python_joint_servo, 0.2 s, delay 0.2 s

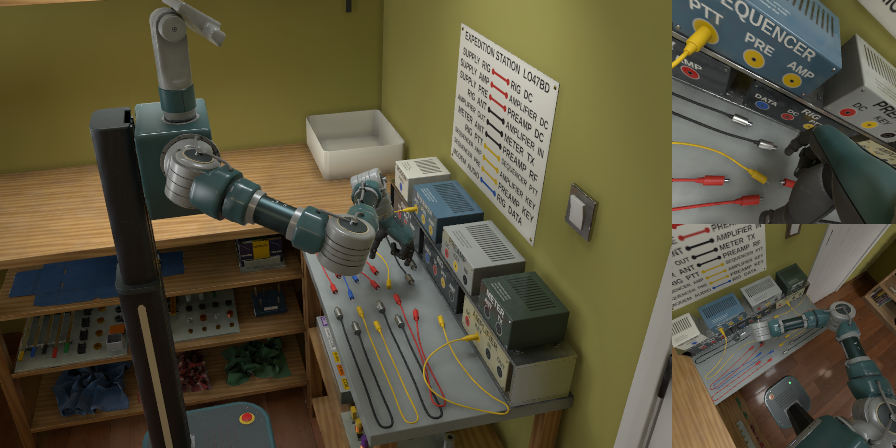R joints 72 35 -88 104 49 -84 88, 526 -60 91, -22 6 -97, 93 -27 -23, 51, tips 15 1 125, 15 92 125, 7 44 74, -10 40 66, -22 39 59. Torso joints 729. Base. Camera 72 -1411 1031, 19 84 -51, 97 -23 -1
arm.servo_j([1.251, 0.618, -1.543, 1.821, 0.858, -1.468, 1.535])
arm.gripper.move(0.051)
arm.move_thumb(0.015, 0.001, 0.125)
arm.move_index(0.015, 0.092, 0.125)
arm.move_middle(0.007, 0.044, 0.074)
arm.move_ring(-0.010, 0.040, 0.066)
arm.move_little(-0.022, 0.039, 0.059)
torso.move(0.729)
base.move(0.000, 0.000, 0.000)

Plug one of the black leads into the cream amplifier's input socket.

arm.servo_j([1.276, 0.319, -1.661, 1.539, 0.745, -1.439, 1.351])
arm.move_thumb(0.015, 0.002, 0.125)
arm.move_little(-0.021, 0.039, 0.059)
